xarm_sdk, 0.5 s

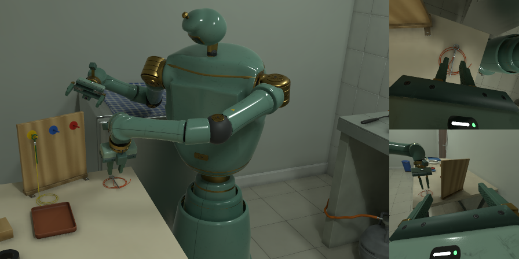R 302 -444 220, 91 40 -13, 42 -84 34, 110. L 465 -177 53, -25 -34 -91, -80 60 -1, 26. Camera 1513 614 703, -84 -40 -36, -45 89 4
right.set_servo_cartesian([301.7, -443.8, 219.6, 110.8, -68.5, 94.3])
right.set_gripper_position(850)
left.set_servo_cartesian([465.5, -177.2, 53.1, -179.6, -24.8, -127.1])
left.set_gripper_position(204)

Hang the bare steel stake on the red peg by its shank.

right.set_servo_cartesian([301.9, -443.6, 219.7, 110.8, -68.5, 94.3])
left.set_servo_cartesian([463.3, -179.0, 20.3, -179.2, -25.1, -127.3])
left.set_gripper_position(201)
